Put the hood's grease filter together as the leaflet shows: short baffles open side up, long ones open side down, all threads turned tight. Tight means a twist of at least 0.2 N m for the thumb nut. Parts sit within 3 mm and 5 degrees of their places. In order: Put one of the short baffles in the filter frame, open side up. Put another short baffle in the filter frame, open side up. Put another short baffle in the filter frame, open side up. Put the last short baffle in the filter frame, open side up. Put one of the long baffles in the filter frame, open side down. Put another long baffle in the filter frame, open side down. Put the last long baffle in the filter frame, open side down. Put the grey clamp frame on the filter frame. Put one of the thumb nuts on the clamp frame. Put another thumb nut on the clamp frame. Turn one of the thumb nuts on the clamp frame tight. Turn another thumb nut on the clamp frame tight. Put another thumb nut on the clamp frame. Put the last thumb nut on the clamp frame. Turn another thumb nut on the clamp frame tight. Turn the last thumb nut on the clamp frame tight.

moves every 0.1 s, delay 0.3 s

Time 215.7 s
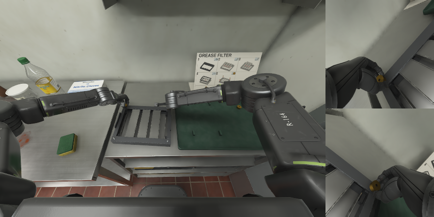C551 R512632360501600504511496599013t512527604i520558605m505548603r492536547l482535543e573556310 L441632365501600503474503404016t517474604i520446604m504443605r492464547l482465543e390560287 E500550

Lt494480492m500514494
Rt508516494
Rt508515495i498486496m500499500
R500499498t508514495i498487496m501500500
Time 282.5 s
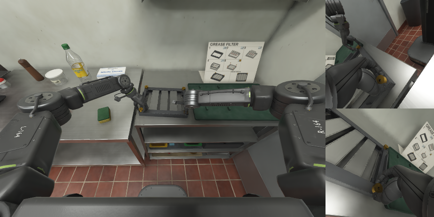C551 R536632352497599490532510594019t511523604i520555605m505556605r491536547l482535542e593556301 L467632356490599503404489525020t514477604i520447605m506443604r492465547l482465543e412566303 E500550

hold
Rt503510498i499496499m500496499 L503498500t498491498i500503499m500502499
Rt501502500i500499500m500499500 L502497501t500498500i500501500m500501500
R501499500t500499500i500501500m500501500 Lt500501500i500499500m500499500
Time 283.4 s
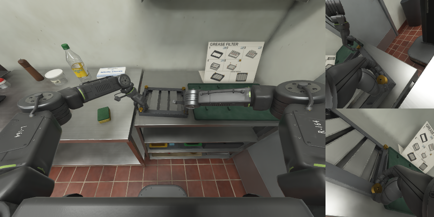C551 R536631353497599490531510594023t512520605i521556605m505556605r492536547l482535542e592556301 L467632356490599503404489524024t514480604i520445605m506442605r492464547l482465543e412566303 E500550

R500501496510446502500i499495500m500495500r500498508l501498508 L500497498502434495500t499504500r500503504l500502504
R501501497506466502500t500502500i499495500m500495500 L501498497503438494500r500501505l500501503e487481492
Ri500495500m500495500 L502498497503440494500l500500502
R500501499t500504500i500499500m500499500l500500501 L501499498504436495500r500500503l500500501
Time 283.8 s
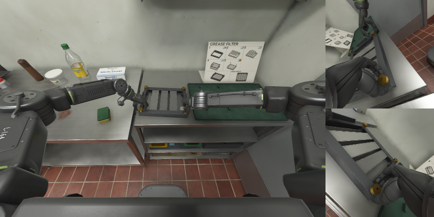C551 R536631353500600496488504599031t512517605i521560605m505561605r492536548l482535543e600553296 L466631357490600499403490480031t513483604i520440605m506438605r492465548l482465543e403561298 E500550

Rt501512498i499496499m500496499r500500499l500500499 L501499499506430496500l500500501
Rt502521494i499492497m500493497r500500497l500500498 L500499501508424498500r500500502l500500501
Rt503525491i498488496m499489495 L500498502509425499500t500497500i500503500m500504500l501500503e529520518
Rl501500498 L500499502508444499500t500492500i500508500m500506500
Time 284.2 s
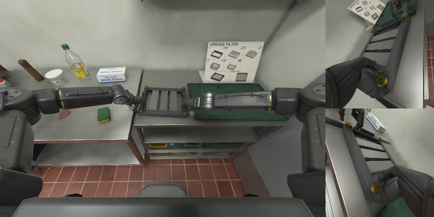C551 R536632352499600503452497588024t513519605i520556605m505556605r492534555l482533550e602552294 L466631356497600496443495418037t513485604i520436605m506436606r492466553l482467547e399557296 E500550

Rt503524491i498487496m499488495r500500498l501500498 L500500501505467500500t500489500i500511500
Rm500489496r500500498 Lt500496500i500505500m500506500
Rr500500498l500500498 Lt500499500i500505500m500506500
Rr500500498l500500498 Lt501494498i499502499m499504498
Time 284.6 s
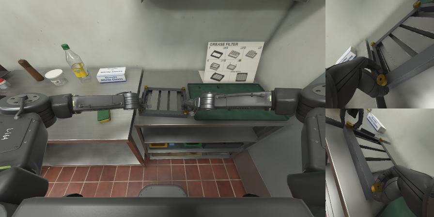C551 R536632352499600503452497587019t512523604i520555605m505554604r492534553l482533548e602552294 L466631357500600502515502401031t513483604i520438605m506439606r492466555l482467549e405564300 E500550

L499500499500501500500t502484495i498507498m499506497r500500498l500500498
Rm500490496r500500498l500500498 L499500499500511500500t503475491i498510496m499510495
L499500499500521500500r500500497
L499499499500530500500i499512496m500512495l500500498e483491490
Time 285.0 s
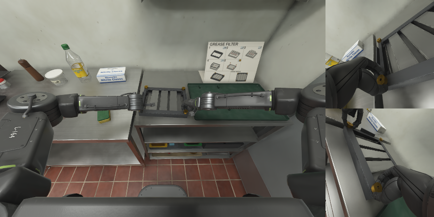C551 R536632352499600503452497587018t512523604i520555605m505553605r492534550l482533546e602552294 L466632357499600503527503404022t513479604i521445606m506444606r492466555l483467550e407565301 E500550

Rr500501499l500501499 L499499499500534500500t501477492m500511496r500500498
L500499499501536500500r500500498l501500498
L500499499501537500500t500480493i498509497m500509497r500500498l501499498
L500499499500537500500t500482494i498508498m500507497r500500498e490486494
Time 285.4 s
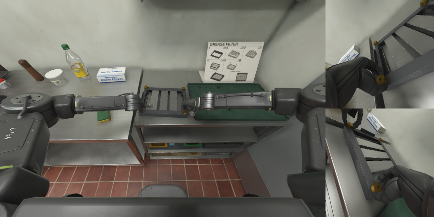C551 R536632352499600503452497587018t512523604i520555605m505554605r492534549l482533544e602552294 L466632357500600503510503401019t514477604i520446605m505445605r492466552l482467548e404564299 E500550

Rr500501499l500501499 L500499500500535499500t500483495i498507498r499500498l500500498
L500499500500525499500r499500498l500500498
Lr500499498
Lt500481493i499509497m500508497l500499499
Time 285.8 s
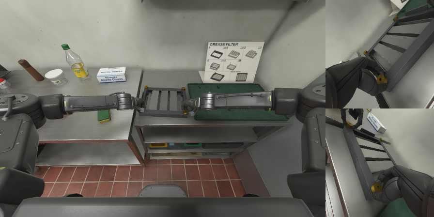C551 R536632352499600503452497587018t512523604i520555605m505553605r492535548l482534543e602552294 L467632357500600503471503404019t513477604i520446605m505444605r492466550l483466545e399561296 E500550

Lt500478492i499510497m500509497r500499499
Lt501476491i499511497m500510496r499499499
Ll500499499
Lt500476491r500499499
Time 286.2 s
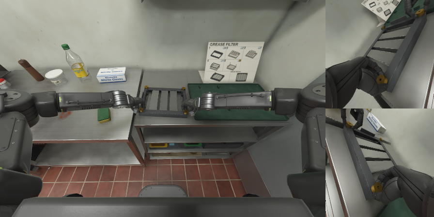C551 R536632352499600503452497587018t512523604i520555605m505553605r492536547l482535542e602552294 L467632357502600503452503413019t513477604i520446605m505445605r492466548l482466544e398558295 E500550

hold
L500499500500499500500
L500499500500491500500
R499499499500502500500 L500499500501483500500
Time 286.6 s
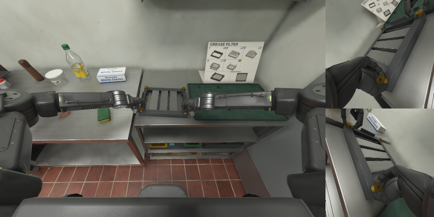C551 R536632353499600503452497587018t512523604i520555605m505553605r492536547l482535542e602552294 L466632357502600503451503413019t513477604i521446605m505445605r491465547l482465543e398558295 E500550

R499499499500511500500 L500499500501482500500
R499499499501521500500
R500499499501530500500
R500499499501534500500
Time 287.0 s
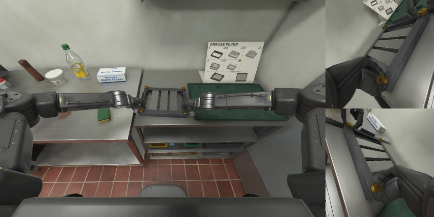C551 R536632353499600503452497588018t512523604i520555605m505553605r492536547l482535542e602552294 L466632357502600503457503410019t512477604i521447605m505445605r492464547l482465543e398559295 E500550

R500499500501536500500e487511510
R500499499500536500500 Lt504480493i498508497m499510496
R500499499500537500500t506524492i498487496 Lt504484495i498506498m500508497
R500499499500535500500
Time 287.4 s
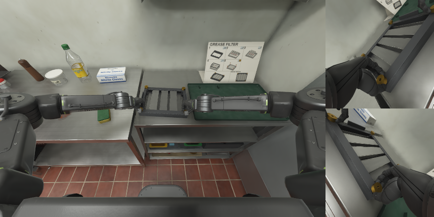C551 R536632352500600503476497597018t511523604i520555605m505554605r492536547l482535542e602556294 L467632357502600504467504406019t510477604i521447605m505444605r492464547l482465543e399560295 E500550

R501499499501526500500t508524491 Lt504484495
hold
R501499499t509522492i498488496m500490496
Lt502481494i498509497m499510496
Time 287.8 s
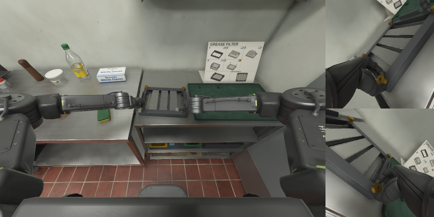C551 R536632352500600503514497599018t509523604i520555605m505554605r492536547l482535542e597559298 L467632357502600504467504406019t511477604i521446605m506444605r492464547l482465543e399560295 E500550

Rt508521493i498489497m500491496 Lt502479493i498511496m499511496
Lt503477492i497512496m499512495
Rt508520493
Ri497490496
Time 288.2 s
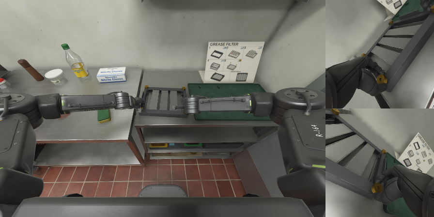C551 R536632352501600504527496596018t510523604i521554605m505554605r492536547l482535542e594561299 L467632357502600504467504406019t513476604i521446605m506443605r492464547l482465543e399560295 E500550

Rt506515496i498492497m499494497 Lt502483494i499509497m500510496
Rt502505499i499497499m500498499 L499499500t500494498i500503499m500503499
R500498500t500499500i500501500m500501500 L499498501t500501500i500499500m500499500
Rt500499500i500501500m500501500 Lt500501500m500499500
R500497500500497500500t500499500i500502500m500502500 L500497501500497500500t500501500i500498500m500498500
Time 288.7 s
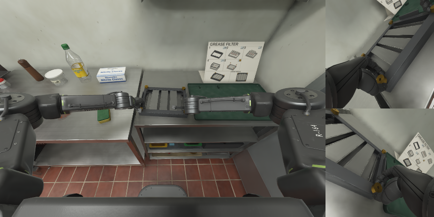C551 R536632352501600504527496596019t511523604i521554605m505554605r492536547l482535542e594561299 L467632357502600504467504406019t513476604i520446605m505443605r492464547l482465543e399560295 E500550

R500497500500478500500t501499500i500502500m500503500e512491493 L500497500500483500500t500501500i500498500m500497500e508501506
R500496499499457500500t501495499i500506500m500506500r500499501l500500501 L500496500500467500500t500505500i500494500m500494500r500501501l500501501
R501498499499440500500t502493499i499508500m500507500r500498503 L500498499500453500500t500507500i500493500r500501503
R501500498500435500500t502501500i498497500m500497500r500498508l501498507e522478485 L501500499500449500500t500498500i500503500m500504500r500502509l500502507
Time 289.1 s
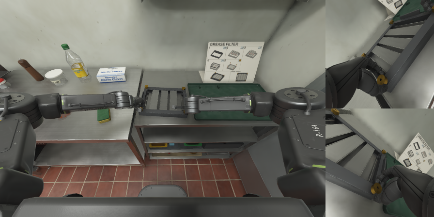C551 R536631353501600504526496597023t510520604i521556605m505556605r492536547l482535542e594561300 L466631358501600504468504405024t513479604i520443605m505441605r492464547l482465543e399560295 E500550

R501501499501450501500t502501500i499495500m500496500l501498507 L501501498500461500500t500495500i500505500m500505500
R500501499502470501500t501501501i499495500 L501502499501477501500t500494500m500505500
R500500500501487501500i500495500m500495500 Lt500495500i500505500m500505500
Rt500504500i500498500m500499500 Lt500499500i499501500m500501500
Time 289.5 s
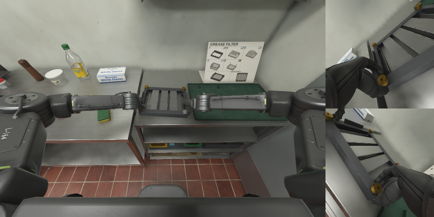C551 R535631353500600502468498595031t512516604i520560605m505559605r492533552l482534546e601556295 L466631358500600503513503401030t513482604i520440605m505439605r492466552l482467546e403563299 E500550

Rt501513498i499495499m500496499r500501499l500500499 L499500498500499500500t501491498i499504499m500504498r500499499
Rt502521494i499491497m500493496r500500497l500500498 L500500498500501500500t502483495i498507498m500507497r500500497l501500498
Rt502523492i498489496m500490495 L500500498500511500500t502478493i499510497m499509496e494494497
Ri498488496l501500498 L500500499500522500500i499511496m499509496
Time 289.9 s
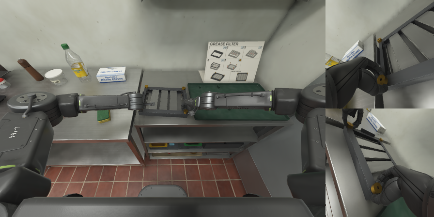C551 R536631353499600503452497587025t512518604i520556606m505555605r492533555l482533550e603552294 L466631358499600504527504404023t512479605i520444606m505443606r492467556l482467550e407565301 E500550

Rt503522492i498486495m499489496r500500498l501500498 L499499499500530500500t501479493i499513496m499511496r500500498l500500498
Rt503521493r500500498 L499499499500534500500t501478492m500512496r500500498
Rr500500498l500500498 L499499499500536500500t501477491r500500498l500500498
Rt503522492r500500498l500500498 L499499499500537500500t500477491r500500498l501499498e486489491
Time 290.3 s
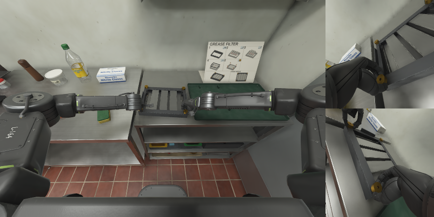C551 R536632353499600503451497587019t512523604i520556605m506554604r492534552l482533548e602552294 L466632357499600504518504402019t514476604i520445605m505444605r492467553l482467548e406564300 E500550

L500499499500537499500r500500498
Ri498486496r500501498l500500498 L500499499500535499500
L500499499501526499500t497477491r500499498l500500498
Rt503515495i498490497m500494498l500501499
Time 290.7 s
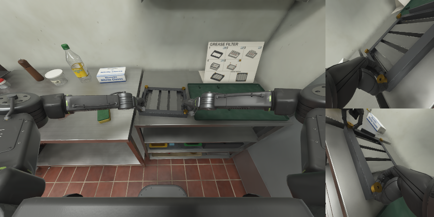C551 R536632353499600503451497587018t512523604i520555605m504553604r492533550l483533545e603553294 L466632357500600503476503403018t515476604i521446605m504445605r492467550l483466545e401561297 E500550

Rt503516495i498490497r499501499l500501499
Rt504519494i498488496m500493497
Rl500501499 Lt496477491m501510496r499499499l500499500
Rr500501499
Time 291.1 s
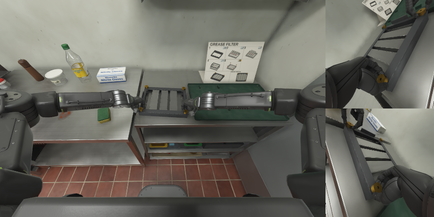C551 R536632353499600503452497587018t512523604i520555605m504553604r492534548l482533544e603553294 L466632357502600503453503412018t516476604i521446605m504446605r492466549l482466544e398558295 E500550

Rt504521493m500492497
hold
Rt504523492i498487496m500491497 L501500499500499500500t495477491m500509496r500499499
Rm500491496 L501500499500491500500
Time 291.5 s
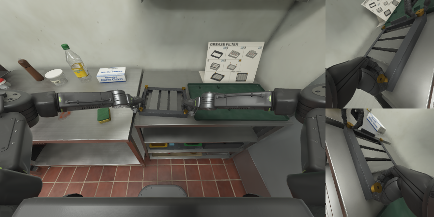C551 R536632353499600503451497587019t512522604i520555605m504553604r491535548l482535543e603553294 L466632357502600503451504413018t516476604i521446605m505446605r492465548l482465543e398558295 E500550

R500499498500502500500 L501499499500483500500e506507504
R500500498500511500500i498486495 L501499499500483500500
R500499498500521500500
R500499499500530500500 L500499500501494500500
R500499499501535500500
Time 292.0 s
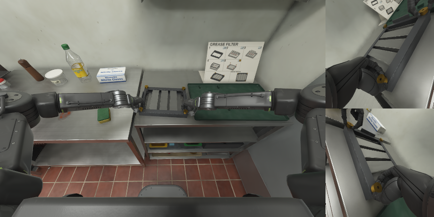C551 R536632353499600503452497588018t512523604i520555605m504553605r492536547l482535543e603553294 L466632357502600503457504410018t514476604i521446605m505445605r491464547l482465543e398559295 E500550

R500499499501537500500 L500499500
R500499499501537500500t509522493m500490496e484510512
R501499499501537500500
R501499499500535500500
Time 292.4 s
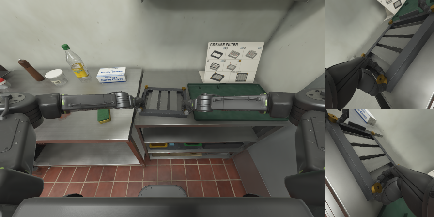C551 R536632353499600503475497597018t509523603i520555605m505553605r492536547l482535543e602557294 L466632357501600504466504406019t512476604i521446605m505445605r491464547l482465543e399560296 E500550

R501499499500526500500t511523492m500489495
hold
hold
hold
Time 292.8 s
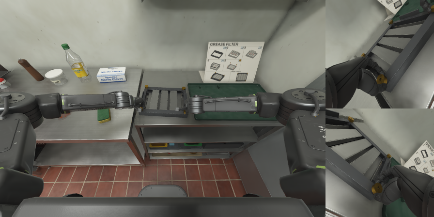C551 R536632353500600503514497599018t508523604i521554605m505554605r492536547l482535543e597560298 L467632358501600504467504406018t512476604i521446605m505444605r491464547l482465543e399560296 E500550

Rt512523492
hold
hold
Rt506512497i498493498m500495498 Lt499488497i498506498m500506498
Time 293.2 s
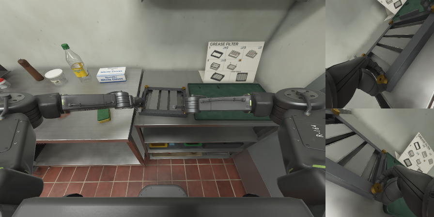C551 R536632353501600503527497596018t509523604i520554605m505553604r492536547l482535543e594561299 L466631357501600504467504406018t511476604i521446605m505445605r491464547l482465543e399560296 E500550

Rt499500500i500499500m500500501 Lt500499500i500501500m500501500
Rt500499500i500501500m500501500 Lt500501500i500499500m500499500
Rt500498500i500502500m500502500 Lt500501500i500498500m500498500
R500499499t501498500i500502500m500502499 Lt499501500i500497500m500497500
Rt501498500i500503500m500503500 Lt499501500i500497500m500497500
Rt502493500i500508500m500509500r500500502l500500502 L500499499t500508499i500491500m500492500r500500502l500501501
R500499499t503492500i500509500m500510500r500499503l500499502 Lt501509500i499490500m500492500r500501503l500502504
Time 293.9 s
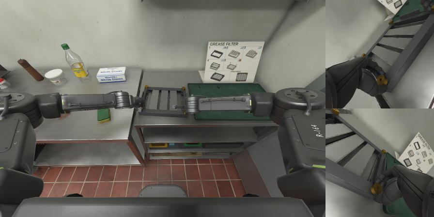C551 R536631353501600503527497596022t508520604i520556605m505555605r492536547l482535543e594561299 L466631358501600504467504406023t512480604i521445605m505443605r491464547l482465543e399560295 E500550

Rm500508500r500499506l500498505 Lt501507500r500502506
Rr500499505l500499503
Lr500500503
Ri499501500l500500501 Lr500500502l500500501
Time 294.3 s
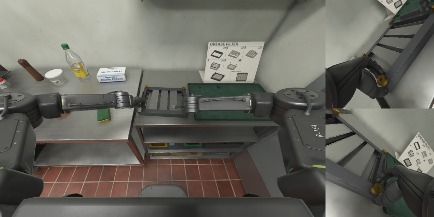C551 R536631353501600503527497596037t511514604i521564605m505564605r492535549l482534544e594561299 L466631358501600504467504406039t512487604i521436605m505435605r492465549l482467545e399560295 E500550

Rr500500502l500500501 Lr500500502l500500501
R500499499 L500498499l500500501
R500498499t501500501l500500501 Ll501500501
Rl501500502 Lr500500501l501500501
R500495499t501500500 L500495498l501500501
R500490499e498491502 L500490498l500500501
